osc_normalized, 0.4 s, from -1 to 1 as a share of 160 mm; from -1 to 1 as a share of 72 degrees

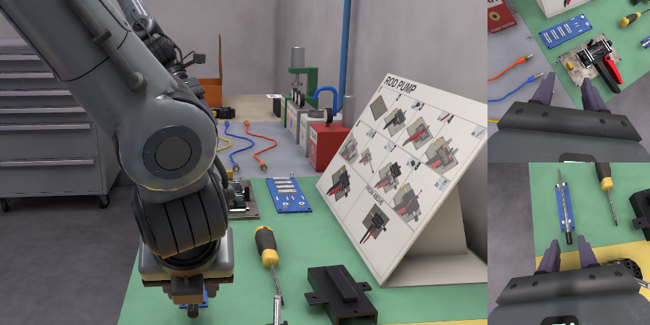R 307 -350 71, 1 64 -77, 100 -1 0, 36. L 325 231 135, 49 -41 -77, -65 -76 0, 52. Base. Camera 328 -848 388, 8 95 -31, 100 -9 0

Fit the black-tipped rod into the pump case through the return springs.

[-0.007, 0.119, -0.175, 0.000, 0.000, 0.000, 0.32, 0.000, 0.000, 0.000, 0.000, 0.000, 0.000, -0.10, 0.000, 0.000, 0.000]
